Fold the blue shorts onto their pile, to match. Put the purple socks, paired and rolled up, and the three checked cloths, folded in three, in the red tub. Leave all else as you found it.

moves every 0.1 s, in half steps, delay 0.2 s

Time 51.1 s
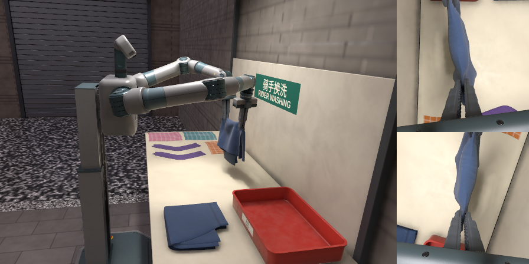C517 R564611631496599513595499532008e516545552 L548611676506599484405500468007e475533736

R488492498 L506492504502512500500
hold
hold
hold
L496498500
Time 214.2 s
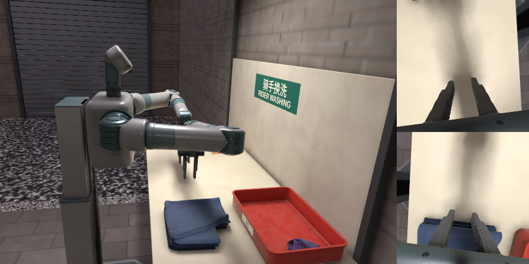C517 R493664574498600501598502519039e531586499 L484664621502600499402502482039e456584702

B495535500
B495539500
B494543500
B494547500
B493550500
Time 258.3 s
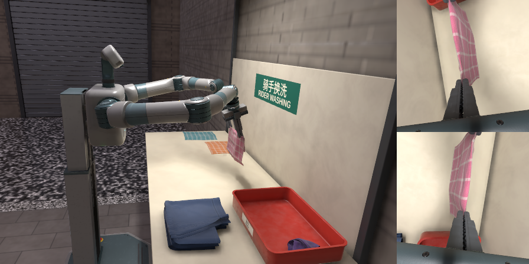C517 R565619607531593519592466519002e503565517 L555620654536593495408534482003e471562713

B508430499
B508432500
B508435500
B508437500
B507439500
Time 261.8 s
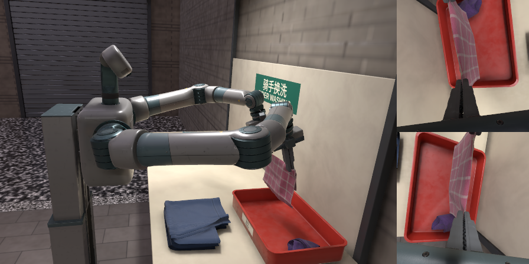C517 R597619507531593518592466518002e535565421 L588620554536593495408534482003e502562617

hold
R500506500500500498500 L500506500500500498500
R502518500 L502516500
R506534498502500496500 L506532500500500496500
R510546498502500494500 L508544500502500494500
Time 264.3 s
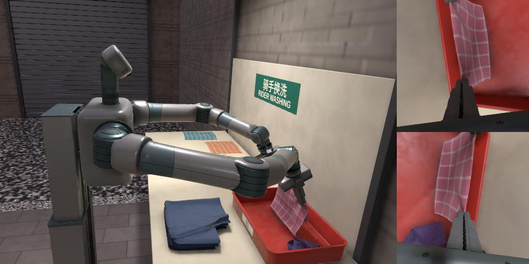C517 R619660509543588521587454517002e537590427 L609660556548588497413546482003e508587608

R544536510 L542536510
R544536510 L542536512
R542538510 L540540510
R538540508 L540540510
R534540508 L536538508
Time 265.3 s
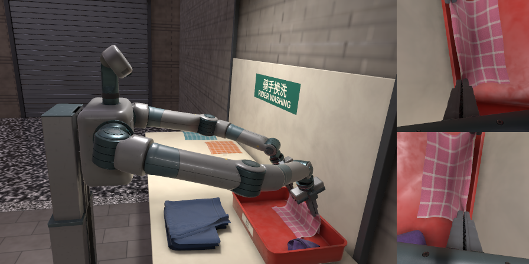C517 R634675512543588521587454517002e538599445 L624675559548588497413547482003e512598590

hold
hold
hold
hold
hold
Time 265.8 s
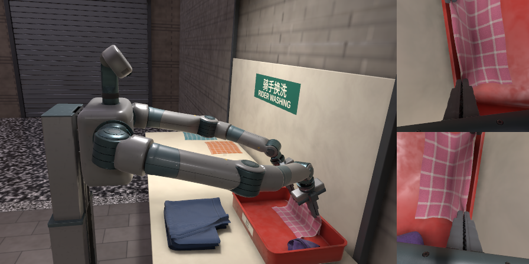C517 R634675512543588521587453517002e538600446 L625675559548588497414547482003e513599589

L494496500
hold
hold
hold
L496496500
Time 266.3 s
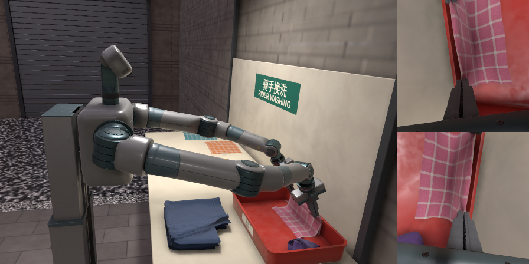C517 R634675512543588521587453517002e538600446 L625675559548588497414547482003e513599589

hold
hold
hold
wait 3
R496502500 L494504502
R496508500 L494512502
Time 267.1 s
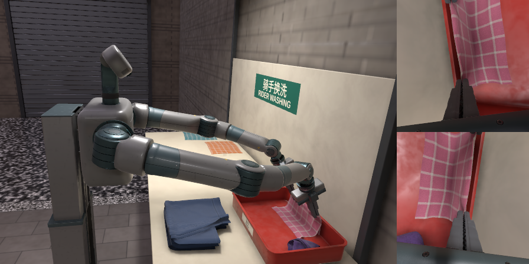C517 R634675512543588521587453517002e538600446 L625675559548588497414547482003e513599589

R496518500498498498500 L492522502
R494526500 L492528502
R488530498 L486530500
R480530496 L478530498
R472528494 L470530496
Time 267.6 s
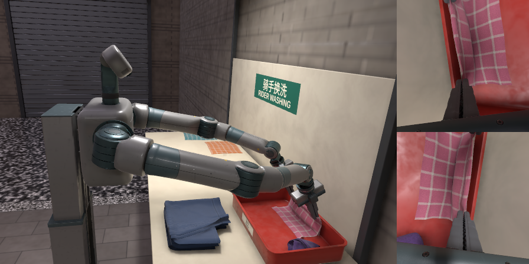C517 R634679512543588521586453518002e538602446 L624679559548588497414547482003e512601589

R466528494 L466528494
R464528492 L464526494
R462528492 L462526494
R464528492 L464526494
R464526494 L464528494
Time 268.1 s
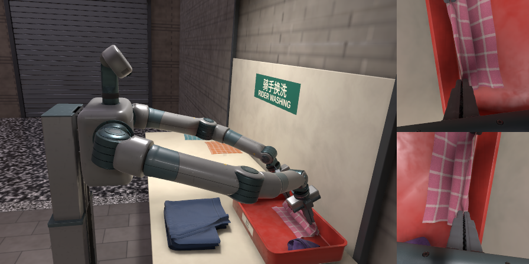C517 R629685511544587521586453518002e537605441 L619685558548587497414547482003e510604595

R468526492 L466528494
R468526494e496510488 L466526494
R470524494 L468524494
R472520494 L472520496
R478514494 L478514498
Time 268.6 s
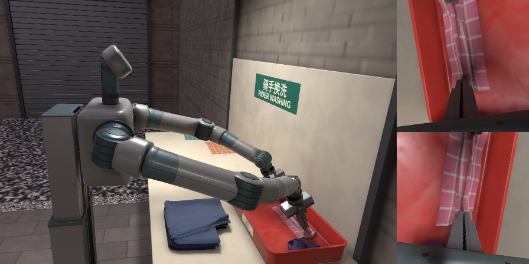C517 R623690510544587521586453518002e536607436 L613690557548588497414547482003e508606599

R482510496 L482510498
hold
hold
hold
hold
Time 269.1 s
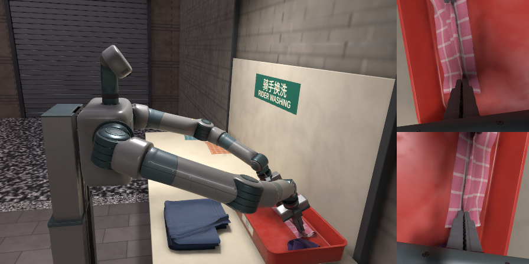C517 R619693509544587521586453518002e535607434 L609693556548588497414547482003e508607601

R496498500
hold
R494498500 L496498500
R492498498 L494498500502500498500
R488498498500500498500 L490498500
R486498498502502496500 L486498498502500496500
R484498496 L484498498502500496500
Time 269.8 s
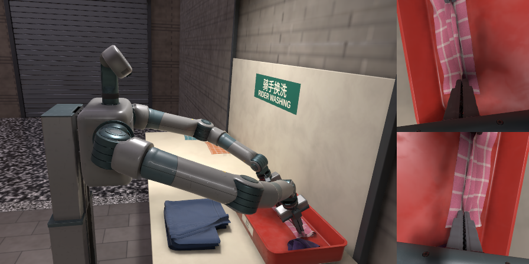C517 R619693509544587521586453518002e535607434 L609694556549587498414548482003e507607601

R486498496 L486498500
R488498498500500498500 L488498500502500498500
R490498500500500498500 L490498500e502496496
hold
L494498500500500498500
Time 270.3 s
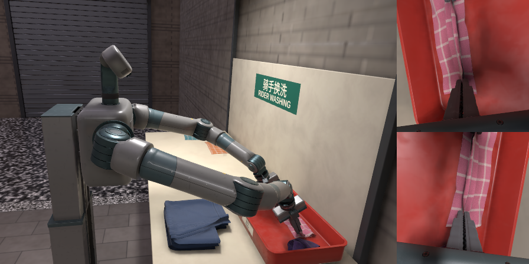C517 R616694509545586522585451517002e535608431 L607694556550586498415549483003e507607603

hold
hold
hold
hold
hold
R496496498 L496496500500500500510
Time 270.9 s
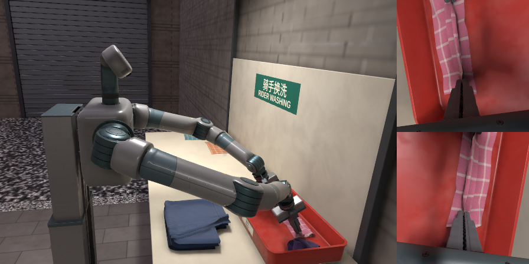C517 R616694509546586522585451517002e535608431 L607694556551586498415550483003e507606604

R494496498500500500507 L496496500500500500507
R492496500 L494496498
R490498500500500498506 L492498498500500500504
R490498500 L490498498
R488498498500500498505 L488498498500500500504
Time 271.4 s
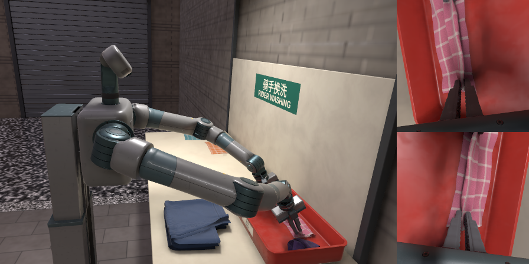C517 R615693509546586522585450517015e535608430 L606693555551586498415550483015e507606604

R490498498 L488498498
R490500498 L490500500
R492500500 L492500500
hold
hold
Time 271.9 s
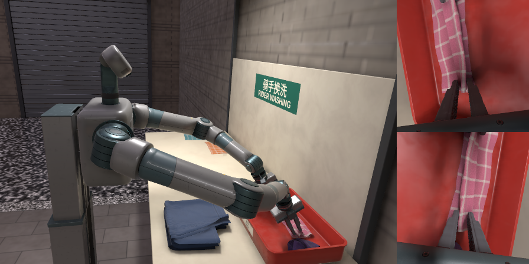C517 R614693508547586522585449517020e534608428 L605693555551586498415550483020e506606605

R496500500500500500503 L496500500500500500503
R496500500500500500503
L496500500
hold
hold
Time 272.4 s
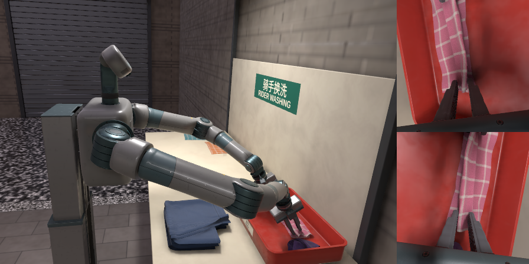C517 R614693508547586522584449517022e534608428 L604693555551586498415550483022e506606605

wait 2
R490490500500500504500 L488490498
R480478498498500506505 L480476496500500504505
R470458496498500508500 L468456494498500506500
R462438496498498510504 L462438492496500510504
R458428492498500514500 L456426492496500512500
R458422492496500516504 L458420492496500516505
R460420494496500520500 L460420490496500518500
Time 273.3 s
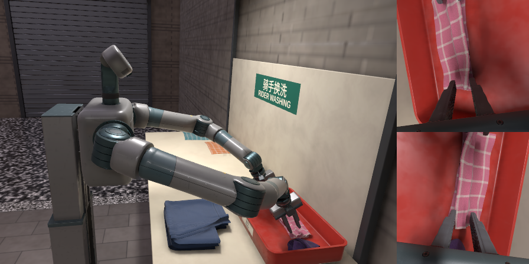C517 R610687507543588521587453518032e535602425 L600687554548588498413547482031e506601610

R464418494496500520503 L464420492496500520500
R468424494496500518500 L468424494496500518500
R472430496496500516500 L472430494496500516504
R478444496496500512500 L478444496498500512500
R484458498498500510500 L484460498498500510500
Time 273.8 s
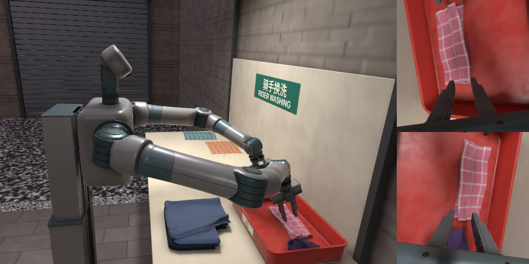C517 R603672506532593519592465519039e536593422 L593672553538593495409536481040e506591613

L490476498
R496486500
L498494500
R498496500
hold
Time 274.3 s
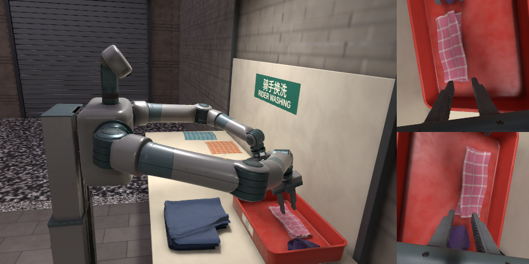C517 R601666506527595518593470519039e536590423 L591666552533594494407531481040e506588613

L496498500
R496496500500500500503 L496496502500500500503
R494484506498500506500 L494484506498500506500
R490468512496500512504 L494468514498500512503
R486450526494500522500 L492452528496500524500
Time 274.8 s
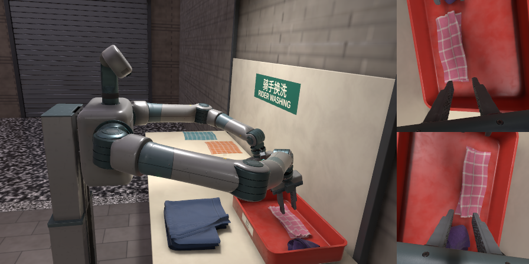C517 R600665506526595518594471519046e536590423 L591665553531595494406529481046e506588613

R480442538492500530500 L488444542494502530500
R477450554494500528500 L485450556492502528500
R473464568496500522500 L481464568494500522500
R471476580496500516500 L479476582496500518500
R469484592496500514500 L477482594496500514500
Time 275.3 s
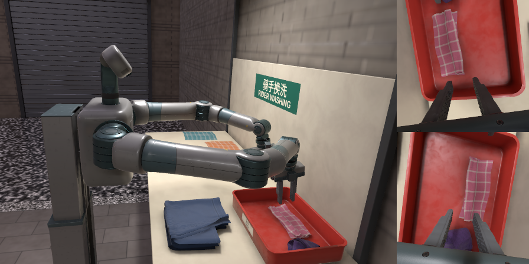C517 R597656515509599514597488520046e539585435 L589656562515598490403513480045e506583613

R467488604496500512500 L475486606496500514500
R467492612498500512503 L473490616498500512503
R469492614498500510500 L473494616498500512500
R471494606498500510500 L473496608498500510500
R475496588 L477496588
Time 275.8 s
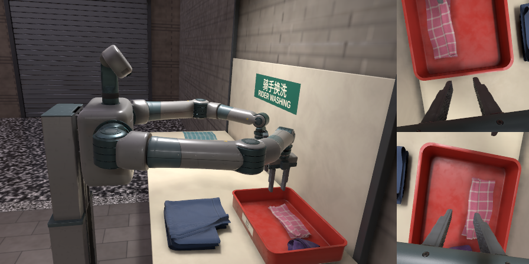C517 R592654534501599512598496520049e540584456 L585654581507599489402504480048e501583622

R481498564498500504500 L483496566500500506500
R486498538500500502500 L488496538
hold
L496498504
R498498498
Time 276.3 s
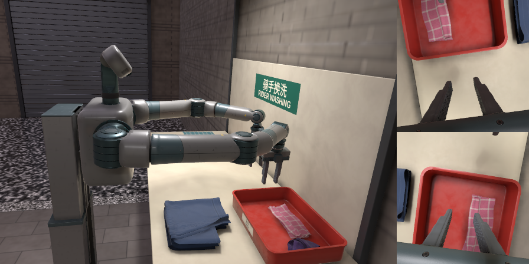C517 R589654547498599511598500520049e538584471 L582654594502599488402500480048e498583627

hold
hold
hold
hold
R498498494 L498498496
L500498494
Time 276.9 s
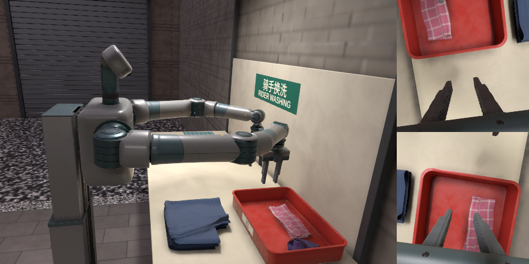C517 R589654547498599512598500520049e538584471 L582654595502599488402500480048e498583627

R498498494
hold
hold
hold
hold
B500502500
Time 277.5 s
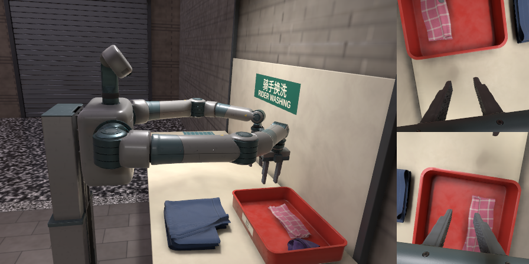C517 R589654546498599512598500520049e538584471 L582654594502599488402500480048e498583627

B500506500
B500510500
B500514500
B499519500
B499523500
B499527500
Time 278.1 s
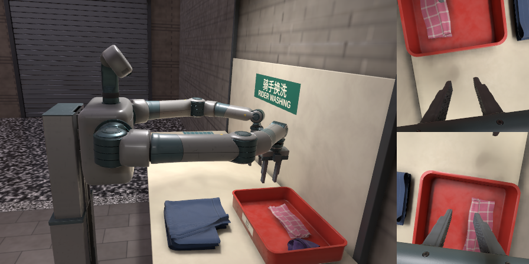C517 R588654552498599512598500520049e537584476 L581654600502599488402500480048e497583633

B500531500
B500535500
B500538500
B499542501
B499546501
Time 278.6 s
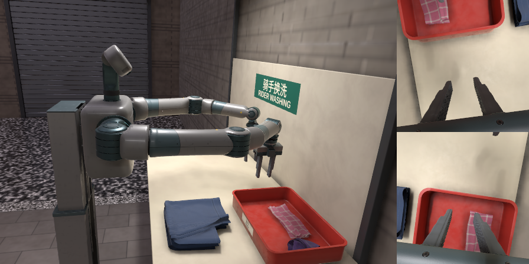C517 R584654569498599512598500520049e533584493 L577654616502599488402500480048e493583649

B499549500
B499552500
B499555500
B499558500
B499561500
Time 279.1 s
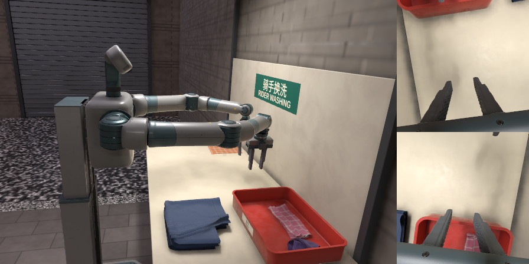C517 R579654592498599512598500520049e527584519 L572654640502599488402500480048e487583675

B498563501
B498566501
B499568500
B499570500
B499571500
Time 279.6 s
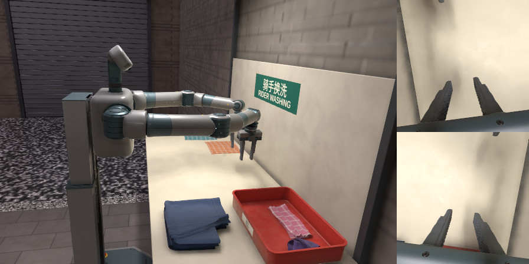C517 R571654625498599512598500520049e520584552 L565654672502599488402500480048e480583709

B498573500
B499574500
B498576501
B499576501
B498577500
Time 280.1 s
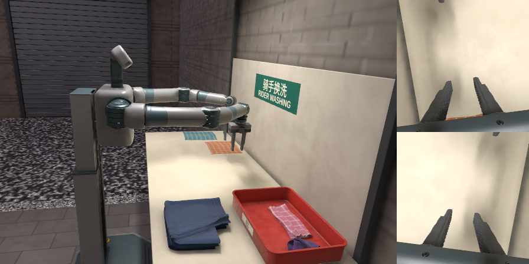C517 R563654662498599512598500520049e512584590 L556654710502599488402500480048e471583747

B499577500
B499577500
B499577500
B498577500
B498576501
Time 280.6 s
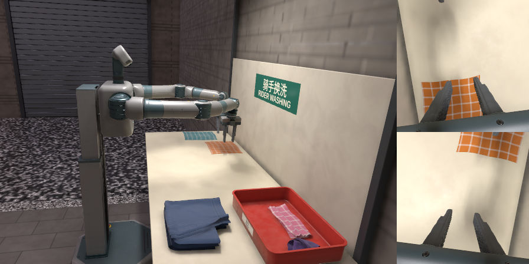C517 R553654706498599512598500520049e503584630 L546654754502599488402500480048e462583786

B498575501
B499574500
B499573500
B499572500
B498570500
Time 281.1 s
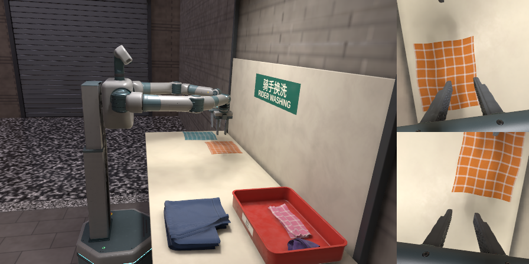C517 R544654745498599512598500521049e494584669 L537654793502599488402500480048e453583825

B499568500
B499566501
B499563501
B498560500
B499558500
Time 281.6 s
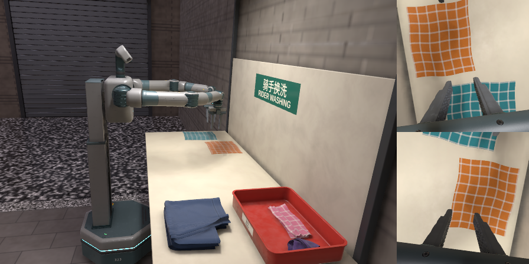C517 R537654777498599512598500521049e486584704 L530654825502599488402500480048e445583860

B499556500
B499552500
B499548500
B499545501
B499542501
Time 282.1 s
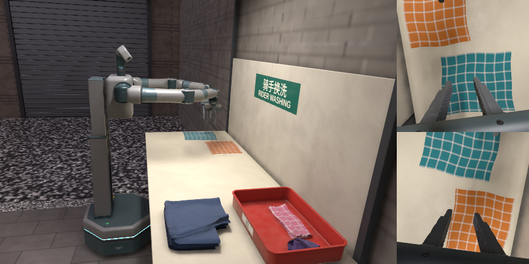C517 R530654809498599511598500521049e480584732 L523654857502599488402500480048e439583888

B499538500
B500535500
B500531500
B499527500
B499522500
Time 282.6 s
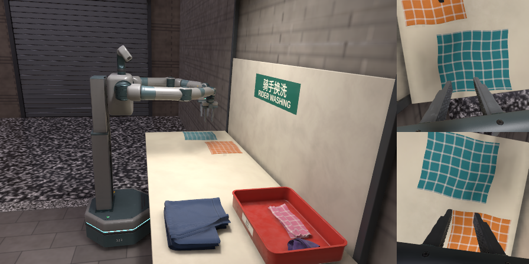C517 R526654828498599511598500521049e475584752 L519654876502599488402500479048e434583908

B500518500
B500514500
B500510500
B500506500
hold
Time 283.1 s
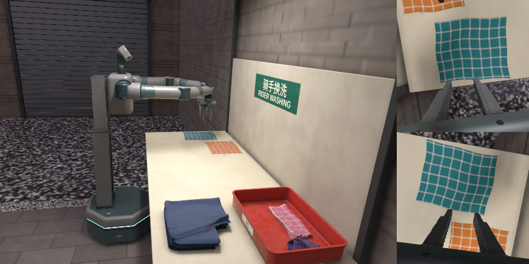C517 R524654837498599511598500521049e473584760 L517654884502599488402500479048e432583917

hold
hold
R498512496 L498512496
R498530496500502500500 L500530496500502500500
R498556492500504500500 L502556492500504500500
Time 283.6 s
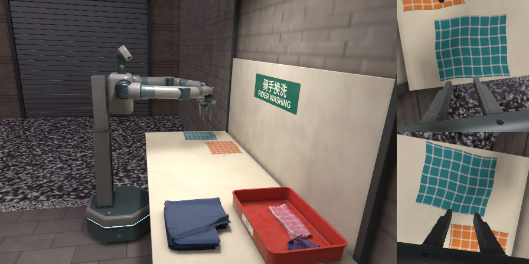C517 R524654837498599512598500521049e473584761 L516654885502599488402500479048e432583917

R500574490500506500500 L504574488500506500500
R502586488500506500500 L502586488500506500500
R502592490502506500500 L502590488500506500500
R500594492502506500500 L502592490502506498500
R498594494502506500500 L500594492502506498500
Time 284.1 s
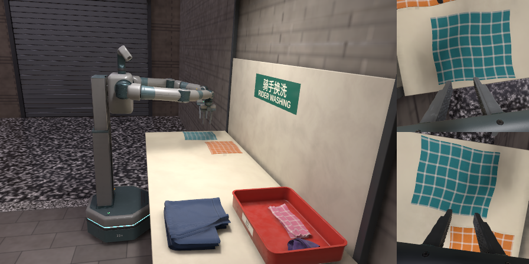C517 R524669836498599512598500518049e473592761 L517669884502599488402499483048e434591914

R498594494500506500500 L500594494
R498592494 L498592496500504500500
R498586496500504498500 L498584498
R496574498 L498574498
R496558498 L498558498
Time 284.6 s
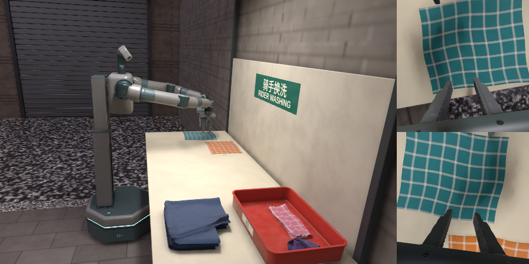C517 R524687835498599512599501514049e470603764 L518687883501599488401500486048e435601909

R496540496 L498542496
R498524498
hold
hold
R496498498
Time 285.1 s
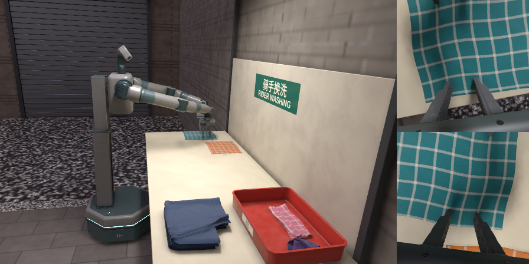C517 R524696835498599512599500513049e469608766 L518696883501599488401500486048e435606906

L496498498
hold
hold
hold
R496496498
L496496500
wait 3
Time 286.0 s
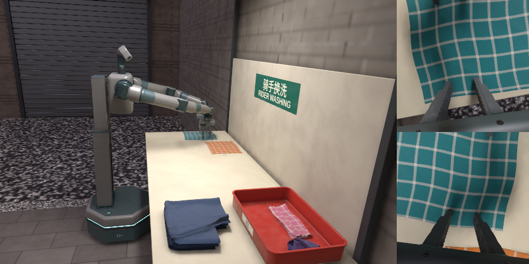C517 R524696836499599512599500513049e469608766 L518696883501599488401500486048e435606907

L498498498
R496500498 L498500498
R496502500 L498504498
R496506500 L498506498
R496506500 L498506498
R498506498 L496506496
R498508498500500500497 L496508496500500500497
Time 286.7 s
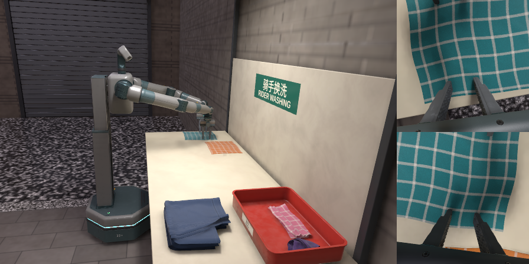C517 R524697836499599512599500514049e468608767 L518697883501599488401500486048e435607906

R498506498500500500509
R496506498500500500497 L498506496500502500495
R496504498
R496504498500500500496
L496504498500500500500
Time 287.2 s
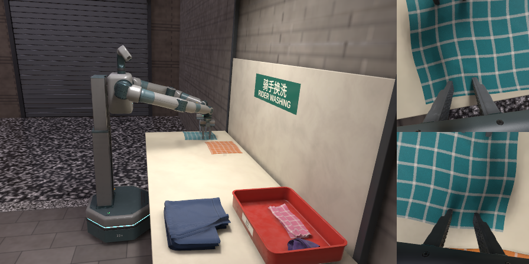C517 R524697836499599512599500514043e468608768 L518697883502599488401500486043e436607905

R498506496500500500495 L496504498500500500494
hold
R498504496500500500494 L496504498500500500495
hold
R498504496500500500494 L496504498500500500494
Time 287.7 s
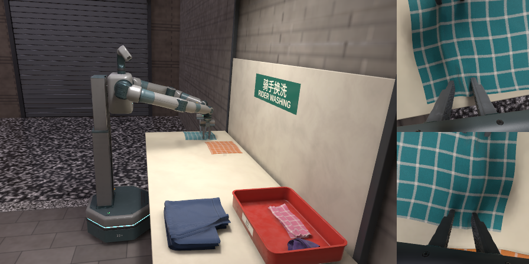C517 R524697836499599512599500514032e468608768 L518697883502599488401500486032e436607906

hold
R496504496502500500495 L496506498500500500495
hold
R496504498500500500494 L498504498500500500494
hold
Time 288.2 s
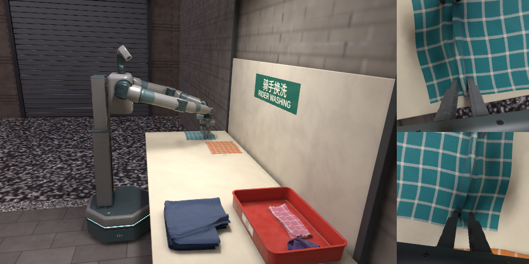C517 R524697836499599512599500514021e468608767 L518697883502599488401500486021e435607906

R498504498500500500495 L496504498500500500495
hold
R498506496500500500497 L496504498500500500496
hold
R498504496500500500495 L496506500500500500495
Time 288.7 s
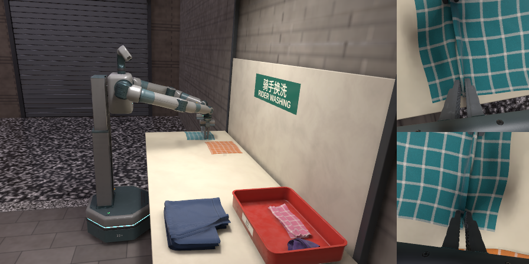C517 R524697836499599512599500514006e468608768 L518697883502599488401500486009e435607906

L496506500500500500495
hold
R498506496 L498504500
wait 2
L496506500
hold
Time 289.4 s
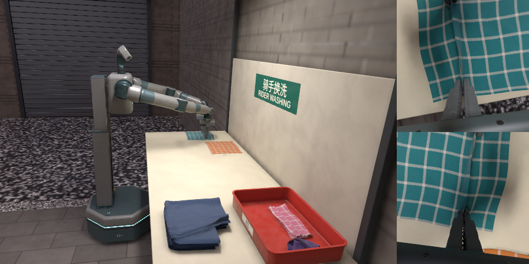C517 R524697836499599512599500514003e468608768 L518697883502599488401501486007e435607906

R498504496
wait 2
R496490496 L496490500
R496472496 L494472500
R496444494 L494444498500500502500
R496418494500498502500 L492420498
R494404494 L490402498500498500500
R496398494 L490398496
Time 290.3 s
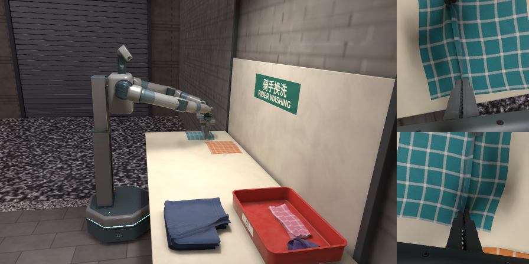C517 R524691836499599512599500514003e470605764 L518691883502599488401500486002e435603909

R496398494500498500500 L490396498500496500500
R496398496500496500500 L490398498
R496398494 L490396496500496502500
R496398494498496500500 L488396496
R496398494 L490398494
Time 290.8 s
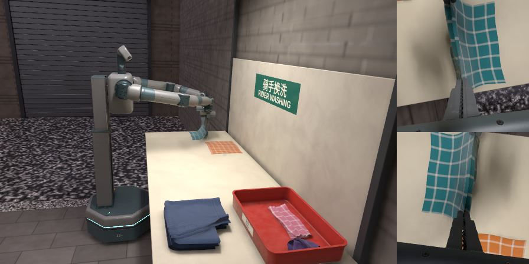C517 R524671836498599513599500516003e473594760 L516671882502599488401500484002e433593915

R496400492498496500500 L492400494500496500500
R496402490 L494402492
R500404484 L496404488
R502404474500498500500 L500404476502498500500
R506406462 L502406462
